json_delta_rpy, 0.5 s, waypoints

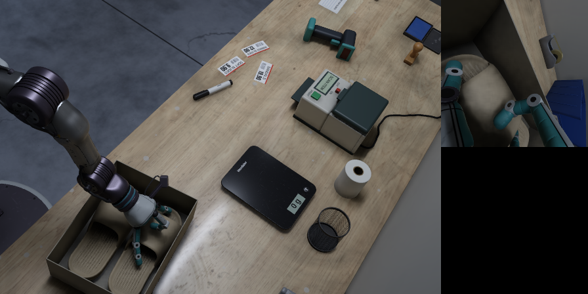R 630 148 70, 77 20 -60, 52 -75 41, 114, tips 0 -82 116, -15 -9 80, -79 46 109. Camera 880 -317 1230, -21 53 -82, 81 57 16

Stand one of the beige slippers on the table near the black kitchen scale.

{"arm": {"position": {"x": 0.1, "y": 0.1, "z": 0.4}, "rotation": {"roll": 0.0, "pitch": 0.0, "yaw": -0.1}, "grip": 0.69, "thumb": {"thumb_x": 0.0, "thumb_y": 29.2, "thumb_z": 9.7}, "index": {"index_x": 0.2, "index_y": -0.5, "index_z": 0.4}, "middle": {"middle_x": 20.8, "middle_y": -11.9, "middle_z": 14.0}}}
